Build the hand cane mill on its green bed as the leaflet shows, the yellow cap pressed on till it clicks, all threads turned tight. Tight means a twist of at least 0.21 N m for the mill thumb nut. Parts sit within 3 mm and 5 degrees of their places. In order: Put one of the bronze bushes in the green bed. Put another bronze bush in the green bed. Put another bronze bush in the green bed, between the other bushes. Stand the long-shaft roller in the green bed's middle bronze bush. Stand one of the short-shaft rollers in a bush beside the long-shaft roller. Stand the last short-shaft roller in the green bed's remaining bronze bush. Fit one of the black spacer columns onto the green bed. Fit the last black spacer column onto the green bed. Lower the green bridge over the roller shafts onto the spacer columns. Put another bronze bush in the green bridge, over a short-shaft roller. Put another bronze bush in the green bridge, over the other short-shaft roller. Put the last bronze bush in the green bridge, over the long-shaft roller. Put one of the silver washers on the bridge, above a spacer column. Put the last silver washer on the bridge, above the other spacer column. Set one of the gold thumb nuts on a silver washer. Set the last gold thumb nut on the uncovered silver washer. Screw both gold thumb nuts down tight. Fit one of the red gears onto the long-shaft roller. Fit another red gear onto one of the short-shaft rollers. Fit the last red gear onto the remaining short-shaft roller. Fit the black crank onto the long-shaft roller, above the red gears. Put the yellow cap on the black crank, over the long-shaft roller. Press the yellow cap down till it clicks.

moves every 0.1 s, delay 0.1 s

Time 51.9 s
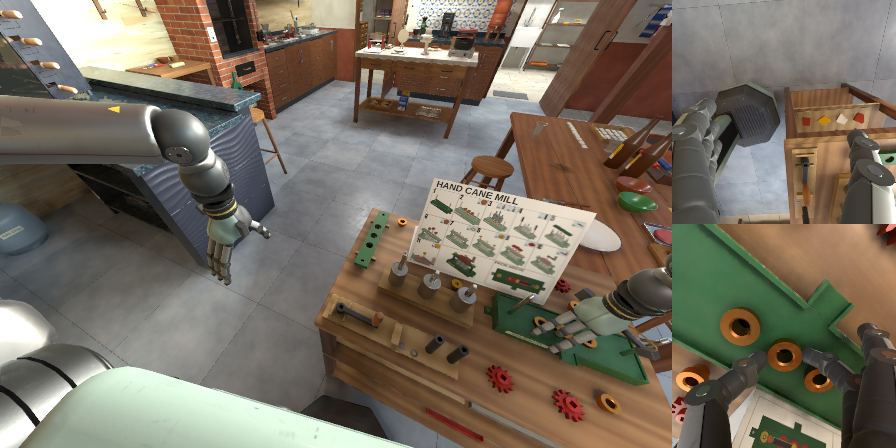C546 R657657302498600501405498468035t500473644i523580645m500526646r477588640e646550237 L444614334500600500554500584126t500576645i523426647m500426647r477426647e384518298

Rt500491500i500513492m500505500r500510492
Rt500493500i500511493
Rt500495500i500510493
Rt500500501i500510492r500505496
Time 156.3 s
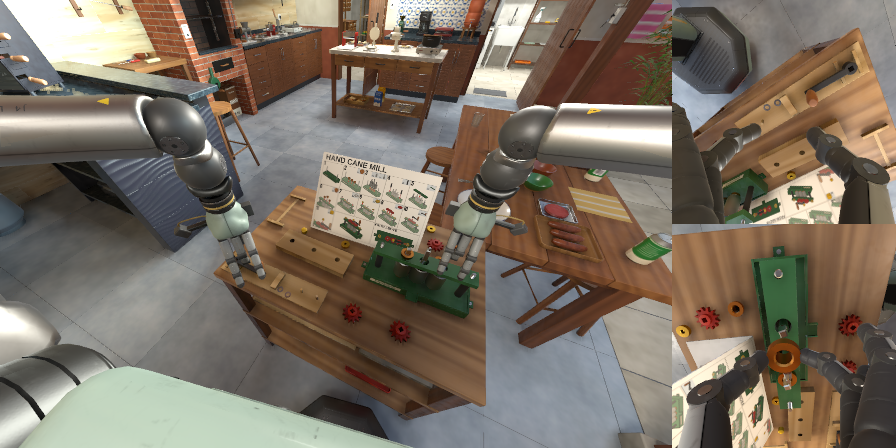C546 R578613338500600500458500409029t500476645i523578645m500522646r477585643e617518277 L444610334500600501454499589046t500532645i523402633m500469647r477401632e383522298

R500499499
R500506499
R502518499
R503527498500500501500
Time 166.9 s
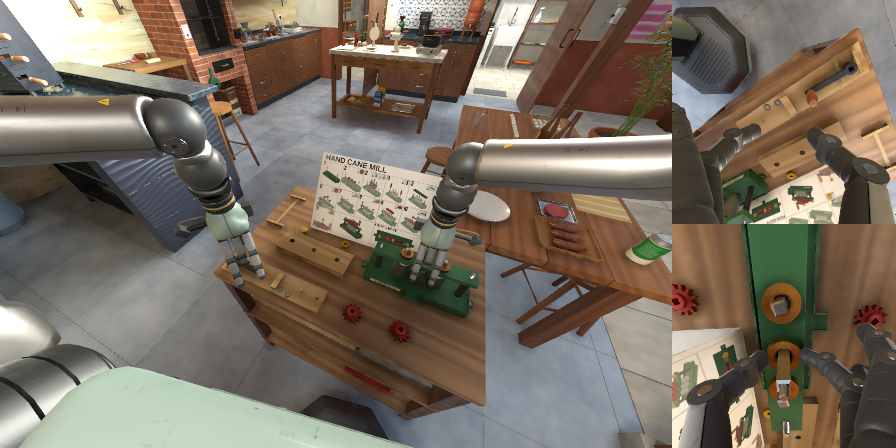C546 R567630343503600500462501407029t500476645i523577645m500522646r477579645e606526290 L444610334500600501454499589046t500532645i523402633m500469647r477401632e383522298

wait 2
Rt500508498m500488497
Rt500501500m500499500
Rt500499500m500501500
hold
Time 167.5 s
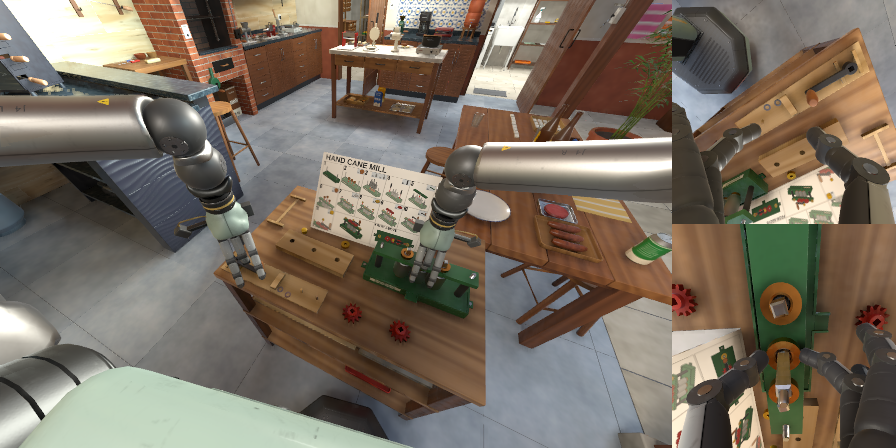C546 R567631343503600500463501407031t500474645i523577645m500523646r477579645e606527290 L444610334500600501454499589046t500532645i523402633m500469647r477401632e383522298

Rt500499500m500501500
Ri500502499m500501500r500502499
Rt500495500i500503499m500505500r500503499
Rt500493500i500514493m500506500r500513493
Ri500517491r500515491
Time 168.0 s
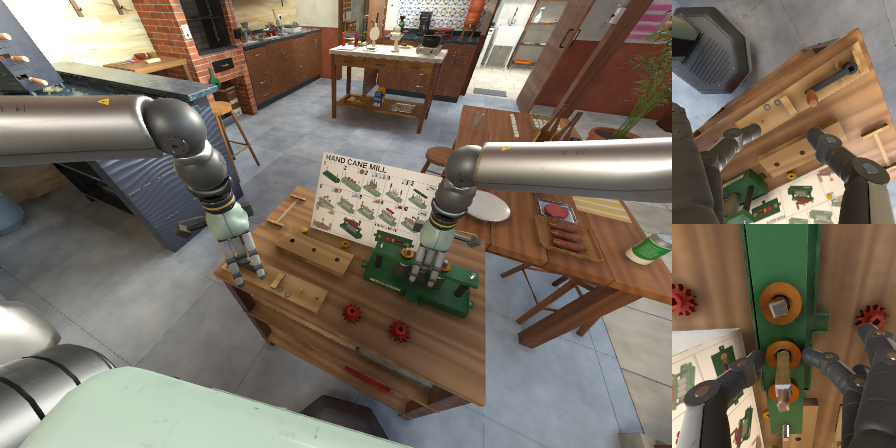C546 R567631343503600500463501407040t500470645i523582643m500528647r477583643e606527290 L444610334500600501454499589046t500532645i523402633m500469647r477401632e383522298

Rt500497500i500516490r500516489
Ri500511492r500511491
Rr500508494
Rr500505496
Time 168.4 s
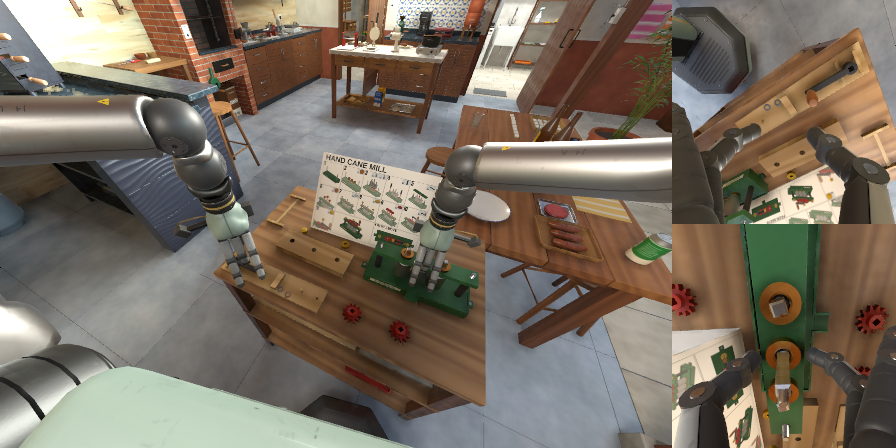C546 R567631343503600500463501407045t500467645i523598633m500530647r477598632e606527290 L444610334500600501454499589046t500532645i523402633m500469647r477401632e383522298

Ri500504497
hold
Rr500502498
Ri500502498
Lt500502501m500498501
Lt500513504m500488503
Ri500503497 Lt500524504m500472503
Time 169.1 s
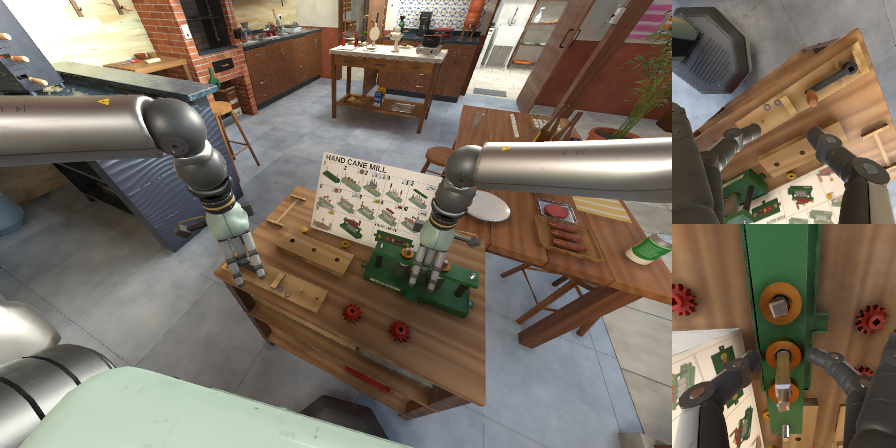C546 R567631343503600500463501407045t500467645i523600631m500530647r477601631e606527290 L444610334500600501454499589048t500534645i523402633m500468647r477401632e383522298

Lt500534501m500464500
Lt500530498m500470497
Lt500521496
Lt500513496
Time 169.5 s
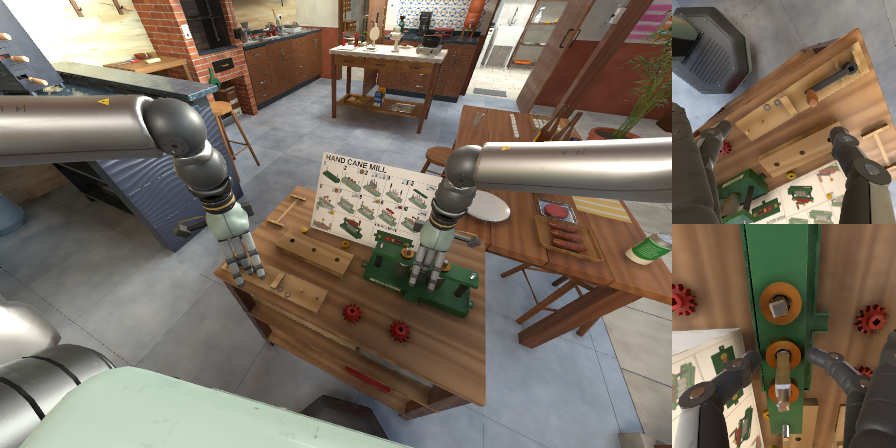C546 R567631343503600500463501407045t500467645i523600631m500530647r477601631e606527290 L444610334500600501454499589118t500566648i523402633m500431648r477401632e383522298

Lm500497499
hold
R501491499 L504507498500504500500t500498499m500503499
R501476499 L510521498500511500500t500494500m500507500
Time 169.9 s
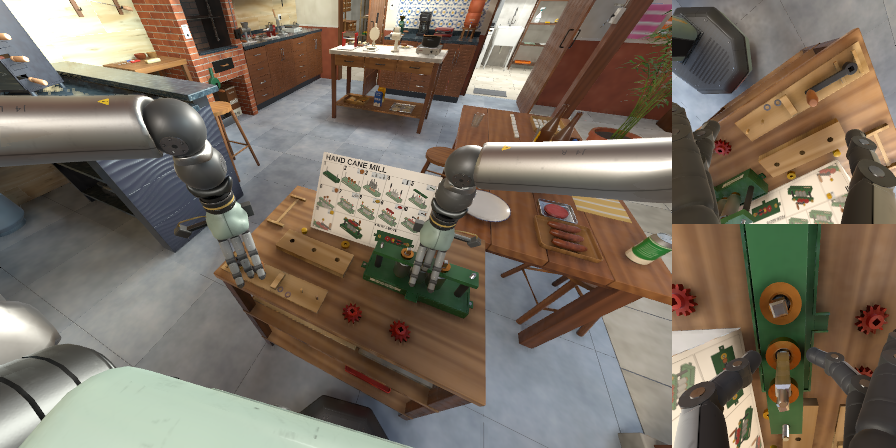C546 R567631343503600500463501407045t500467645i523600631m500530647r477601631e606527290 L444610334500600501454499589126t500574645i523402633m500426647r477401632e383522298

R503462497 L516534498500518500500t500491500m500509500
R506455492 L520542498500523500500t500490500m500510500
R513462482500500501500 L521546497500525500500t500491500m500510500
R524479468500500502500e529488470 L522547497501525499500t500492500m500510500e521523527
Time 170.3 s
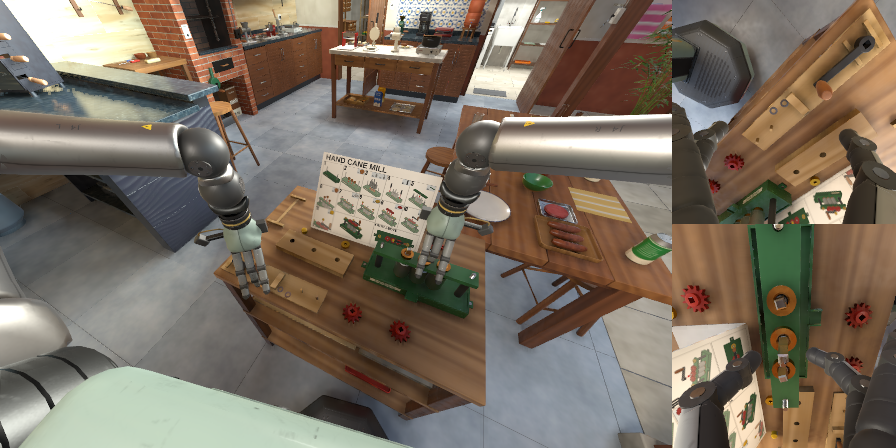C546 R568617342503600500462501407045t500467645i523600631m500530647r477601631e608519286 L450624334500600500477500597111t500566645i523402633m500437647r477401632e388525305

R531492460500500502500e536496464 L523547497501525499500t500494500m500510500e520530526
R533496458e535501463 L522546497501525500500t500494499m500511499e520534524
R533498458e532503462 L518542497501521500500t500494499m500511498e516536518
R532498457e530505460 L512534498500513499500t500493499m500511494e512529512
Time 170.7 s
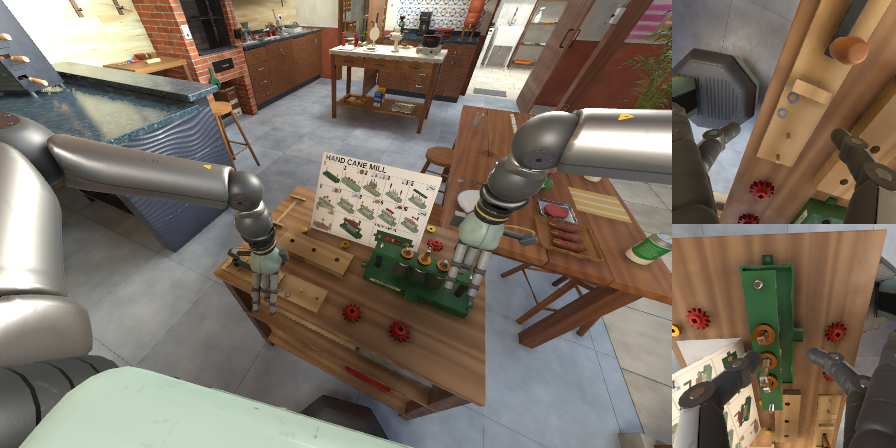C546 R579611327500600501463501407045t500467645i523600631m500530647r477601631e622516270 L459645333500600500516500599090t500558646i523402633m500449647r477401632e397537317

R531498457e528508459 L506522498500506499500t500492500m500511490
R530498458e526510458 L502508499t500491499m500510487
R528498462e521512461 Lt500491496m500510490
R523498470e515511469 Lt500491493m500510494
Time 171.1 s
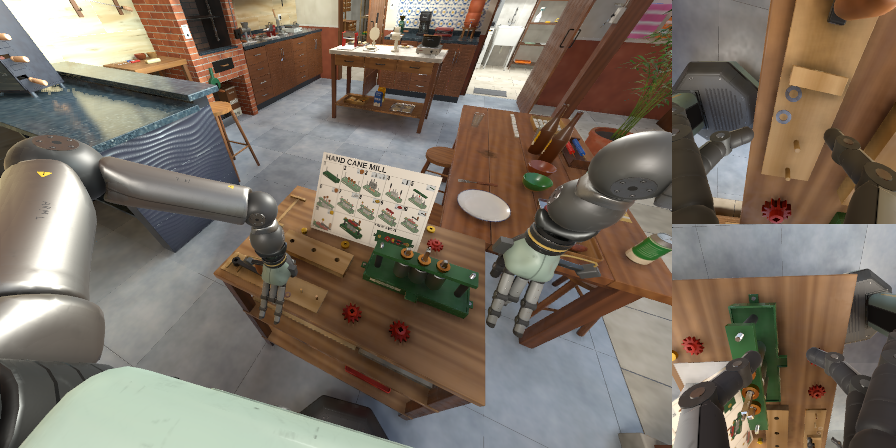C546 R595611306500600501463501407045t500467645i523600631m500531647r477601631e638521246 L462656333500600500528500596064t500548645i523402633m500466634r477401632e401545320

R514499481 L499499500500500500500t500491490m500509498
R505499492 Lt500490487m500503499
Lt500490490m500503500
Lt500491494m500502500
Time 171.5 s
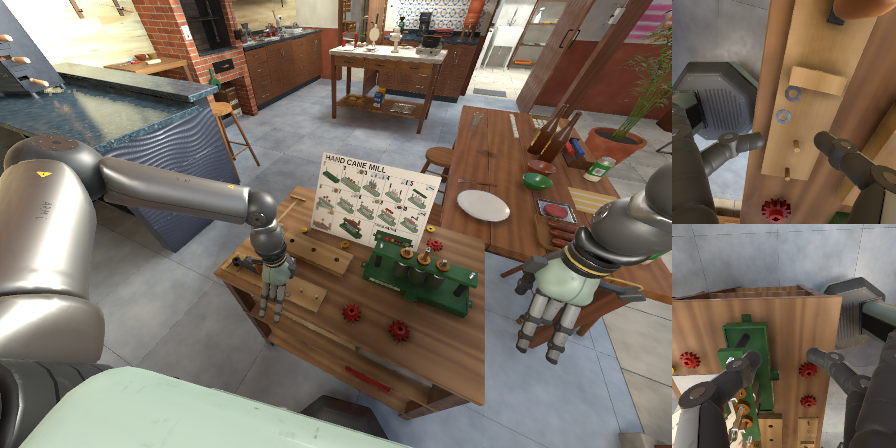C546 R600610300500600500463500407045t500467645i523600631m500531647r477601631e640524241 L462656334500600500528500596043t500535633i523402633m500475631r477401632e400545321

Lt500493498
L500499498t500494500
Lt500501502i500496496m500504499
Lt500497501m500501500r500496496
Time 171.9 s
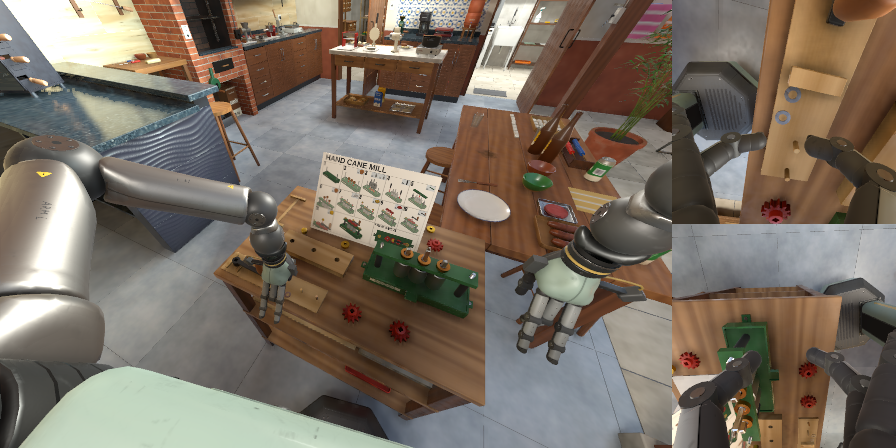C546 R600610300500600500463500407045t500467645i523600631m500531647r477601631e640523241 L462656333500600500528500596033t500527628i523402633m500477631r477401632e401545321

R499499499
Lm500499500
hold
Li500496496
L499501499
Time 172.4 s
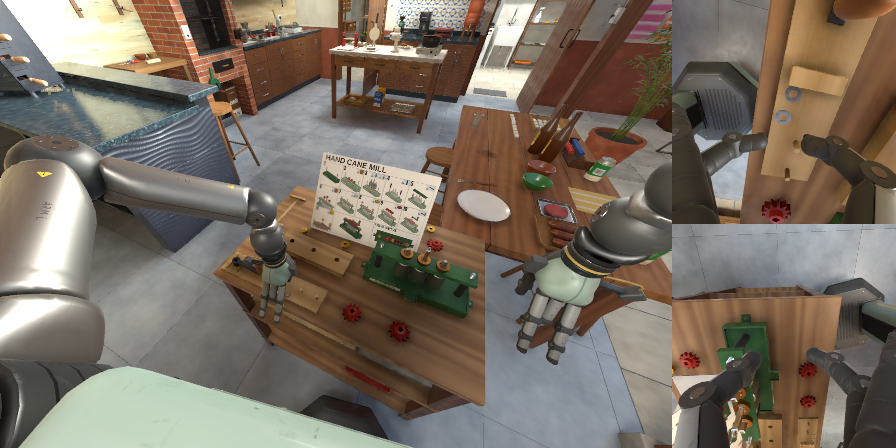C546 R600610300500600500463500407045t500467645i523600631m500531647r477601631e640523241 L462656333500600500528500596030t500525629i523403634m500477631r477401632e401545321

L499513497
L499525496
R499500499 L499526496
L499520499i500496497
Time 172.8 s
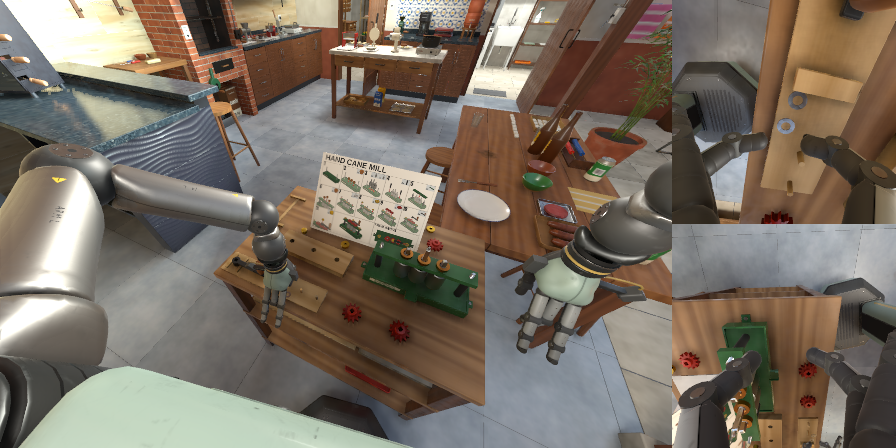C546 R600610300500600500463500407045t500467645i523600631m500530647r477601631e640523241 L462664332500600500528500596030t500525629i523403634m500477631r477401632e402550322

L500510499
L500503499
Li500496496
Lt500498500m500502500r500497497
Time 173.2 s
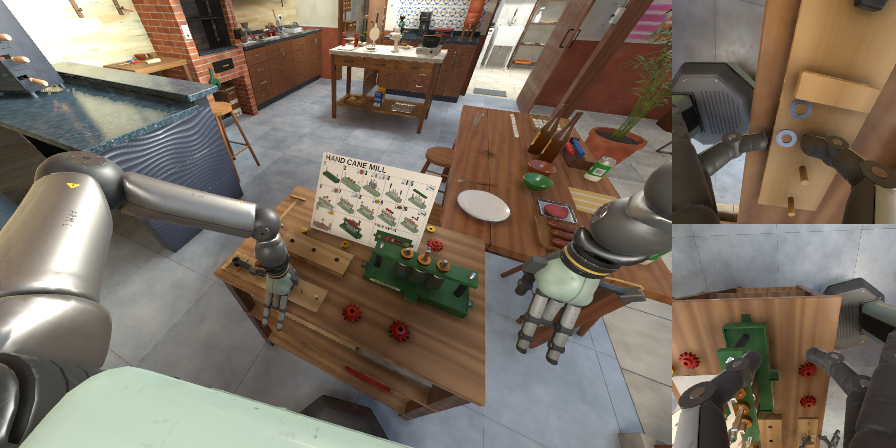C546 R600610300500600500463500407045t500467645i523600631m500531647r477601631e640524241 L462667332500600500528500596029t500524629i523400632m500477631r477401632e403552322

Lt500495500m500505500
hold
Lt500496500m500505500
Lt500497500m500505500r500496496
Lt500497500m500505500
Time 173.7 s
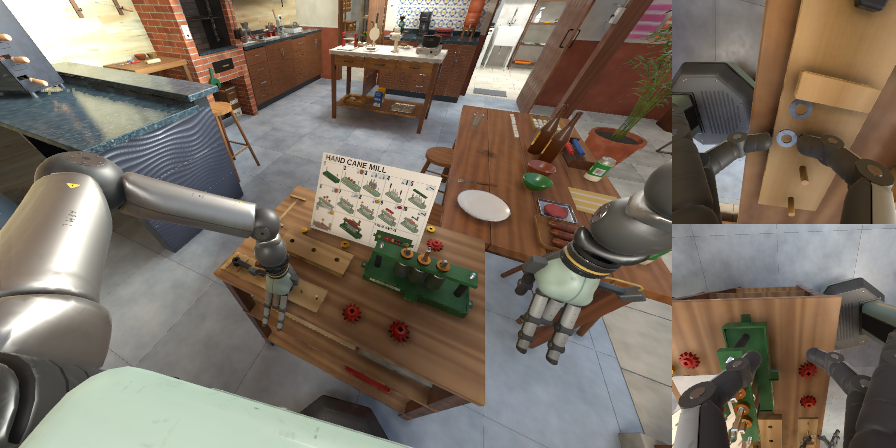C546 R600610300500600500463500407045t500467645i523600631m500531647r477601631e640524241 L462667332500600500528500596020t500520629i523401633m500483631r477402633e402552322

Lt500497500m500505500
Lt500496500m500505500
Lt500496499m500505500
Lt500500499i500496497m500502499r500496496
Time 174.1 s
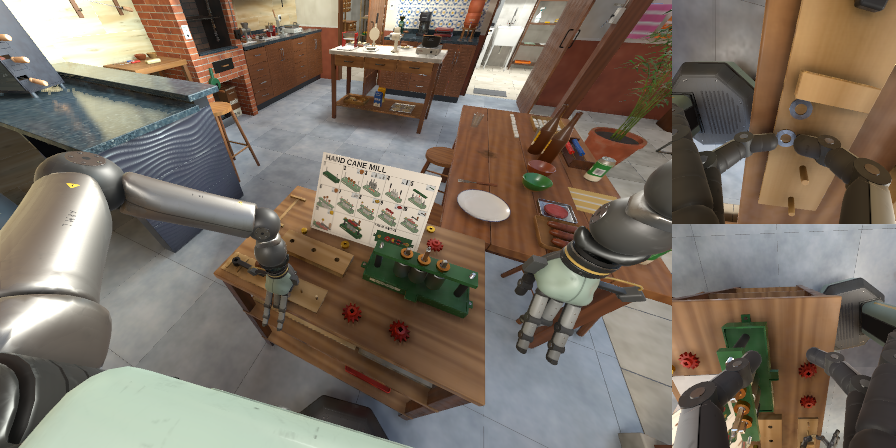C546 R600610300500600500463500407045t500467645i523600631m500531647r477601631e640523241 L462667332500600500528500596013t500518630i523401633m500487631r477402633e402552322

Lt500498497i500499499m500505496r500498499
Li500503502r500502501
Lt500496498i500506505m500506497r500504503
Li500506505r500506505
